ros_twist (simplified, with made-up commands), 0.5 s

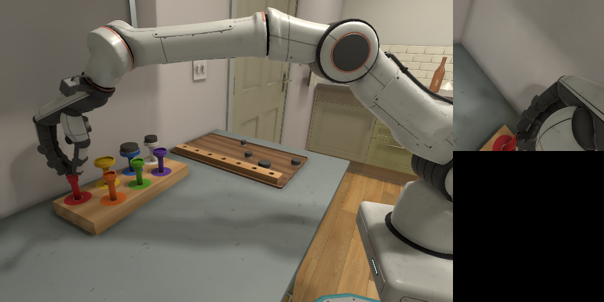R 881 185 980, 3 0 -100, 100 5 3, 11, tips 22 51 177, 34 83 178, 9 84 178, -14 61 79, -31 59 72. Base. Camera 405 593 1248, 24 -89 -39, -96 -27 3

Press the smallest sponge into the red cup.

twist: {linear: {x: 0.009, y: 0.000, z: 0.000}, angular: {x: 0.00, y: 0.00, z: 0.00}}
gripper: {position: 0.051}
thumb: {thumb_x: 0.000, thumb_y: -0.040, thumb_z: 0.000}
index: {index_x: -0.002, index_y: 0.040, index_z: 0.000}
middle: {middle_x: 0.000, middle_y: 0.040, middle_z: 0.000}
ring: {ring_x: 0.001, ring_y: -0.008, ring_z: 0.022}
little: {little_x: 0.000, little_y: -0.005, little_z: 0.014}
cmd_vel: {linear: {x: 0.000, y: 0.000}, angular: {z: 0.000}}
